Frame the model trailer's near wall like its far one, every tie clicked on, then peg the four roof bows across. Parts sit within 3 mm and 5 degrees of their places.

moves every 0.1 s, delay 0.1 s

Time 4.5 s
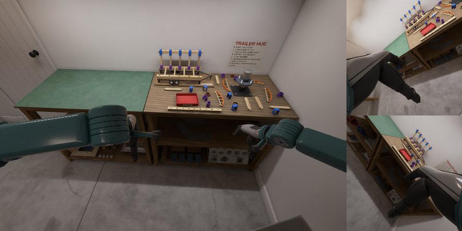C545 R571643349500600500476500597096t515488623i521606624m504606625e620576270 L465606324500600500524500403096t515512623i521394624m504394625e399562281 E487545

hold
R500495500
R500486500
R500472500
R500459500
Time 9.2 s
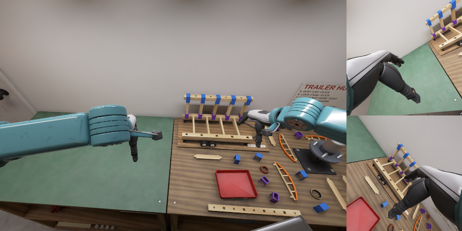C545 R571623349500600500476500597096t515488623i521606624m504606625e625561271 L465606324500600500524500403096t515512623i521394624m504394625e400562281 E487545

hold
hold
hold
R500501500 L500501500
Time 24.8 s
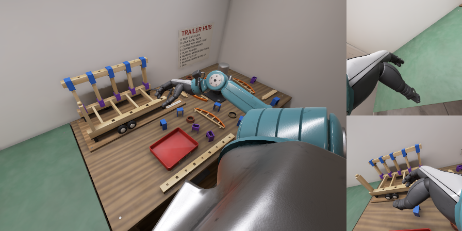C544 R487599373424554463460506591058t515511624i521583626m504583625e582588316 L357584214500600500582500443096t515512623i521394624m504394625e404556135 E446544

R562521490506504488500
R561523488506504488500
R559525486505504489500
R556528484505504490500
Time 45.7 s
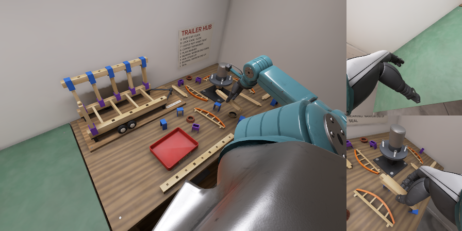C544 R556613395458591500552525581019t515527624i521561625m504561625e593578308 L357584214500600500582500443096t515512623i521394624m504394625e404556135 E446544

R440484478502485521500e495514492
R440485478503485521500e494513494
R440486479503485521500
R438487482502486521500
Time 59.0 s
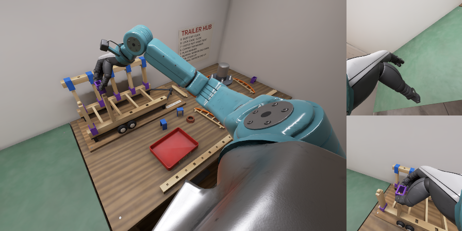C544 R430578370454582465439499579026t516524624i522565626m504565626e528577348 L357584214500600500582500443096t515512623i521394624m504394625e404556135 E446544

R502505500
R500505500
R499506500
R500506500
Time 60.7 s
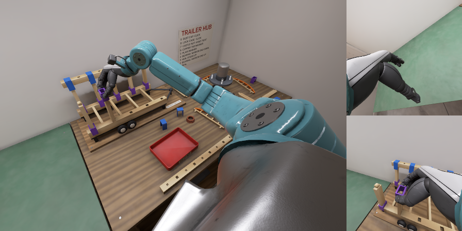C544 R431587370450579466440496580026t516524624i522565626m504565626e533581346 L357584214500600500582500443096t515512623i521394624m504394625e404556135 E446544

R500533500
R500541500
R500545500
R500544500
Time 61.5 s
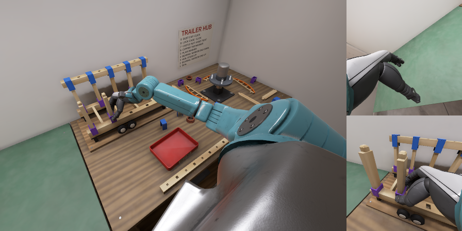C544 R431617370450579466440496580026t516524624i522565626m504565626e536592339 L357584214500600500582500443096t515512623i521394624m504394625e404556135 E446544

R500506500
hold
hold
R500500500
Rt503525492i498482493m500491496
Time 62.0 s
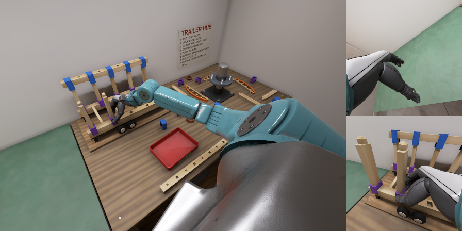C544 R431619370450579466440496580026t516524624i522565626m504565626e536593338 L357584214500600500582500443096t515512623i521394624m504394625e404556135 E446544

R500502500499500500500t505541483i498472488m500485494
R500505500t507550473i498466482m500481491
R500506500i499465482
R500507500t507551472
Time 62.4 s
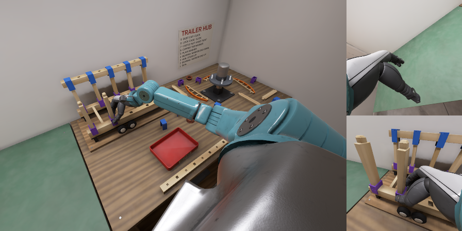C544 R431620370449579466440497580024t517525624i520564625m503564625e536593338 L357584214500600500582500443096t515512623i521394624m504394625e404556135 E446544

R500509500500500500500t506551472i499464481
R500511500i498464482
R500513500
R500515500
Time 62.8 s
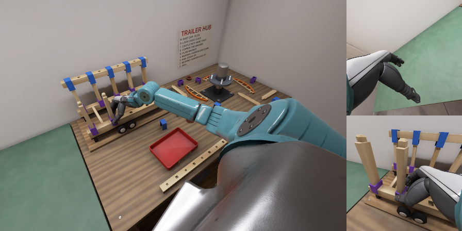C544 R430621371448578466440495580024t517525624i521564625m502564625e536594338 L356584214500600500582500443096t515512623i521394624m504394625e403556136 E446544

R500518500
R500520500
R500522499
R500524499
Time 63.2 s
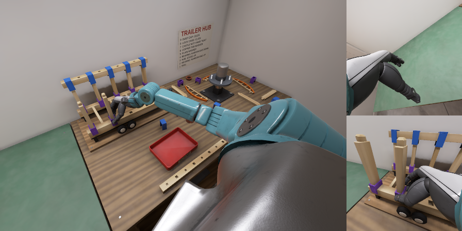C544 R430621371447578466440494580024t519525624i522564626m502563624e536594338 L356584214500600500582500443096t515512623i521394624m504394625e403557136 E446544

R499526499
R498502502500500500500 L498501503
hold
hold
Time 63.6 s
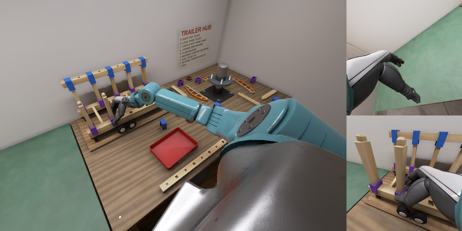C544 R431621370447577465439494579024t518524624i522563626m502562624e537594337 L357584214500600500582500443096t515512623i521394624m504394625e404557135 E446544

hold
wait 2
Rt504551473i498467483m502484493
R499503502t501527492i499483494m502492497
R499502502t500499500i501500500m500499500
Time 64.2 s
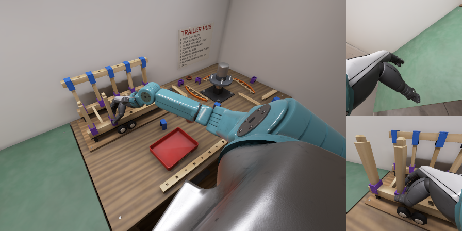C544 R431621371447577465439494579025t518524624i521563626m502563625e536594338 L356584214500600500582500443096t515512623i521394624m504394625e403557136 E446544

Ri500501500m500501500
Rt500499500i500502500m499502500
Rt500500499i500502500m500503500
R500500501t500499500i500503500m500504500
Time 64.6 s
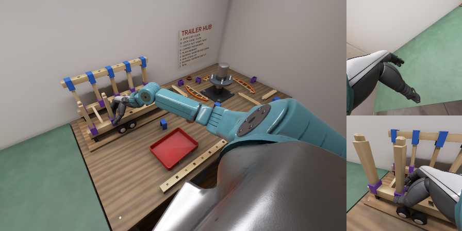C544 R431621371447578466440494580030t519520625i522565626m502564625e536594337 L357584214500600500582500443096t515512623i521394624m504394625e403556135 E446544

R504493503t498496499i500509500m500509500
R509486506t497492500i499513500m501513500
R512483508t496493499
R512484508t498497500m502506500
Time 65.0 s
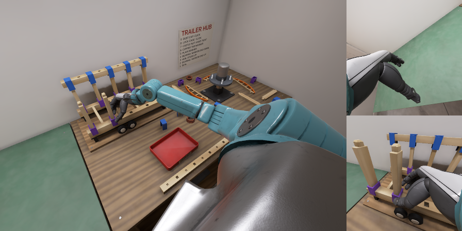C544 R433618372447578466440494580046t517514624i521576626m503575625e538593338 L357584214500600500582500443096t515512623i521394624m504394625e404556135 E446544

R507490504t499501500
Rm501501500
hold
hold
R504498494
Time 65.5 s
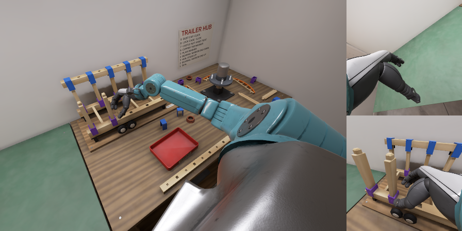C544 R436614374447578466440494580050t515514624i521579626m504579625e541590340 L357584214500600500582500443096t515512623i521394624m504394625e404556135 E446544

R510496486
R518493475
R525490465
R529487458
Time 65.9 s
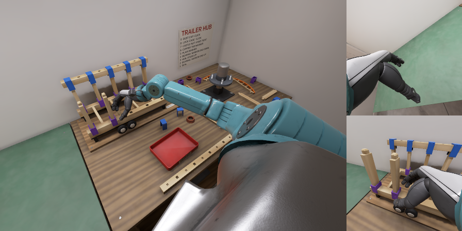C544 R440612368447578466440494580050t515514624i521579626m504579625e547590338 L357584214500600500582500443096t515512623i521394624m504394625e404556135 E446544

R528488455
R525491453
R520496455
R509505468
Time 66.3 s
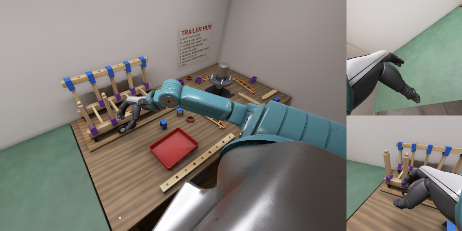C544 R453607347447578466440493580050t515514624i521579626m504579625e565588332 L357584214500600500582500443096t515512623i521394624m504394625e404556135 E446544

R497513483
R491514497
R490511506
R494507506
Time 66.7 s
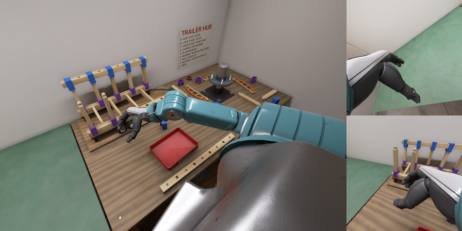C544 R452611341447578466440494580050t515514624i521579626m504579625e564592329 L357584214500600500582500443096t515512623i521394624m504394625e404556135 E446544

hold
hold
hold
B499498502
B495493508
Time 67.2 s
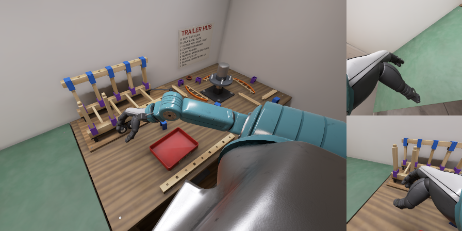C544 R451613343447578466440494580050t515514624i521579626m504579625e562592330 L357584214500600500582500443096t515512623i521394624m504394625e404557135 E446544

B489485516
B484476525
B480468533
B476461539
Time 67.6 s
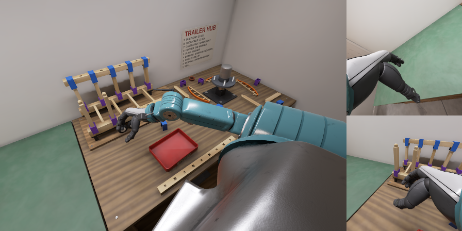C544 R451613343447578466440494580050t515514624i521579626m504579625e563592332 L357584214500600500582500443096t515512623i521394624m504394625e407556135 E446544

B472456545
B469451551
B467447555
B466444557
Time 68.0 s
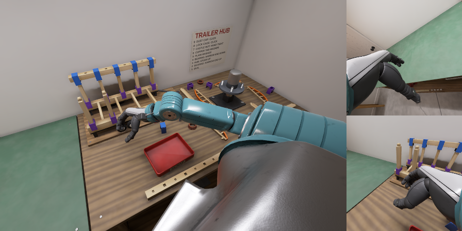C544 R451613343447578466440494580050t515514624i521579626m504579625e563592333 L357584214500600500582500443096t515512623i521394624m504394625e409556135 E446544

B465443558
B465444558
B466445557
B468447555
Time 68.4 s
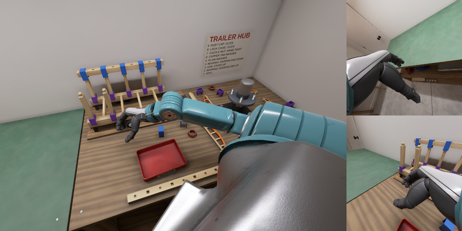C544 R451613343447578466440494580050t515514624i521579626m504579625e562592330 L356584214500600500582500443096t515512623i521394624m504394625e403556135 E446544

B470450551
B472455546
B475462540
B480469533
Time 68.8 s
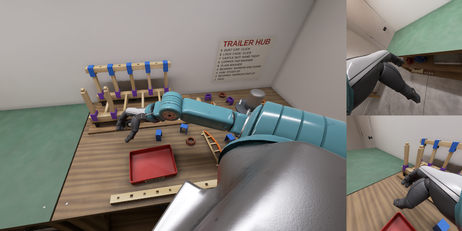C544 R451613343447578466440494580050t515514624i521579626m504579625e563592331 L356584214500600500582500443096t515512623i521394624m504394625e407556134 E446544

B484476526
B489483518
B494491509
hold
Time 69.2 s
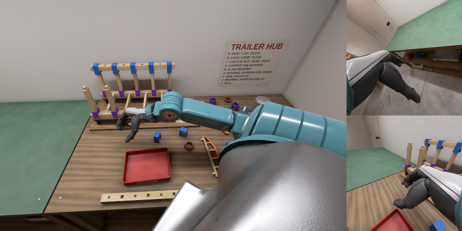C544 R451613343447578466440494580050t515514624i521579626m504579625e562592330 L356584214500600500582500443096t515512623i521394624m504394625e403556135 E446544

hold
hold
hold
hold
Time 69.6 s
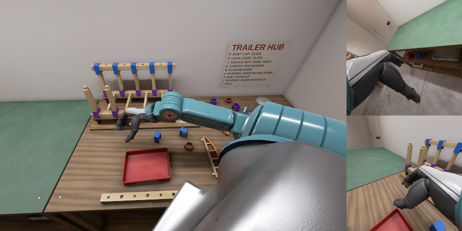C544 R451613343447578466440494580050t515514624i521579626m504579625e563592330 L357584214500600500582500443096t515512623i521394624m504394625e404556135 E446544

R504497504496502497500t500499500i500501499m500501500
R509493509490504494500
R517488518481506489500i500501500
R525484525474509485500
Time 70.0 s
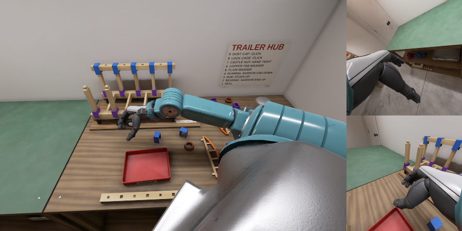C544 R454611345450577460443506582052t515513624i521580625m504580625e563587334 L357584214500600500582500443096t515512623i521394624m504394625e404556135 E446544

R529481529471511482500
R532482530472513481500
R535485534480516480500
R539491537489519478500
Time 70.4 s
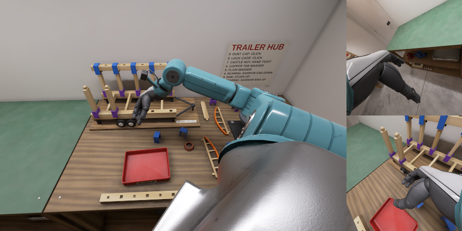C544 R467603357460568438466551579052t515513624i521580626m504580625e562574343 L357584214500600500582500443096t515512623i521394624m504394625e404556135 E446544

R541497540497522475500
R543501542502523474500
R543505542506525476500
R543509540509527478500
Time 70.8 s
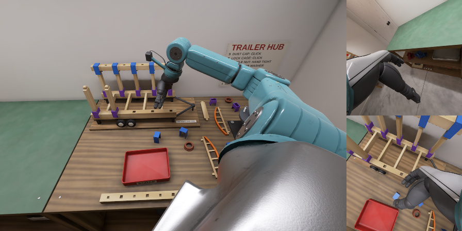C544 R485602375467579448512558580052t515513624i521580626m504580625e562563347 L357584214500600500582500443096t515512623i521394624m504394625e404556135 E446544

R544515536513529480500
R544519534516531483500
R543522532518532484500
R543524531518532485500
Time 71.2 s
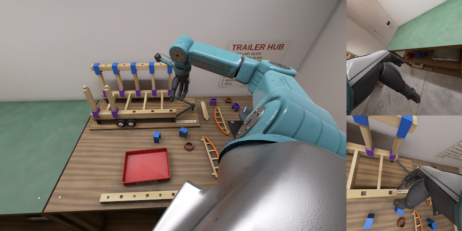C544 R503609391474594477560534572052t515513624i521580626m504580625e564560347 L357584214500600500582500443096t515512623i521394624m504394625e404556135 E446544

R543525529515533486500
R545525528511534487500
R546525525507535488500
R545526521503533490500
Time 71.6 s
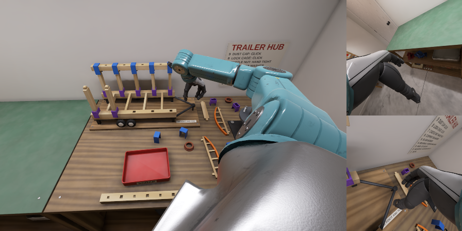C544 R523619405489599505592508537052t515513624i521580626m504580625e560567346 L357584214500600500582500443096t515512623i521394624m504394625e404556135 E446544

R534528515502525493500
R521528510501516496500
R509523505501507498500
R502516501
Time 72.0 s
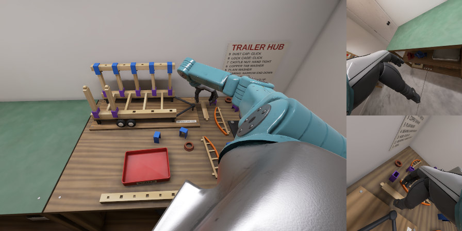C544 R537630411500600508600500505052t515513624i521580626m504580625e553574347 L357584214500600500582500443096t515512623i521394624m504394625e404556135 E446544

R500508500
hold
R499501500500500500500
hold
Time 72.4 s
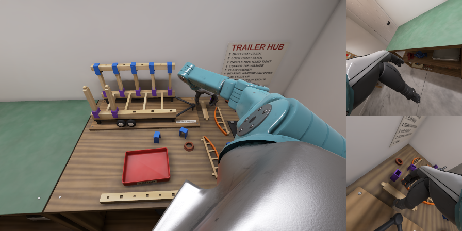C544 R537633411500600509600499505052t515513624i521580626m504580625e552575346 L357584214500600500582500443096t515512623i521394624m504394625e404556135 E446544

hold
hold
R500504500t500505500i500495500m500495500
R501509500500501500500
R501514501t500505500i500495500m500495500
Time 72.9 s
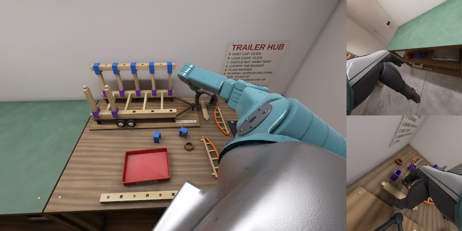C544 R537633411500600509600499505050t515514624i521579626m504579625e552575346 L357584214500600500582500443096t515512623i521394624m504394625e404556135 E446544

R501517502t500504500i500494500m500495500
R500515502t500504500i500494500m500495500
R500511501t500504500i500494500m500495500
R500506500500500499500t500504500i500494500m500495500
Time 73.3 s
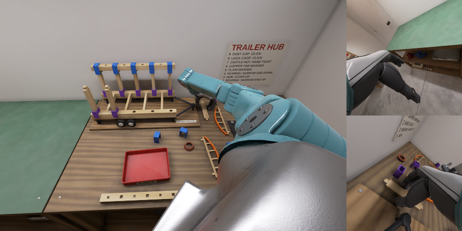C544 R537640412500600509600500504036t516520624i521571626m504571625e549578346 L357584214500600500582500443096t515512623i521394624m504394625e404556135 E446544

Rt500504500i500494500m500495500
R499502500500500500500t499504500i500494500m500496500
Rt499504500i500494500m500496500
Rt500504500i500494499m500496500
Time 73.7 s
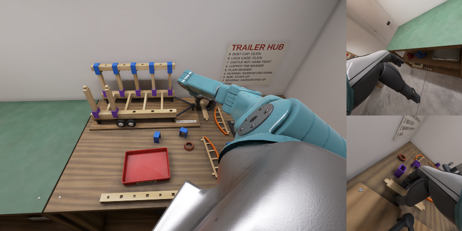C544 R537641412501600509600499504026t515524624i521563626m504566625e548578346 L357584214500600500582500443096t515512623i521394624m504394625e404556135 E446544

Rt500502500i500498499m500496500
Rt500499500m500496501
Rm500496501
R500502499t500506499i500497499m499500500
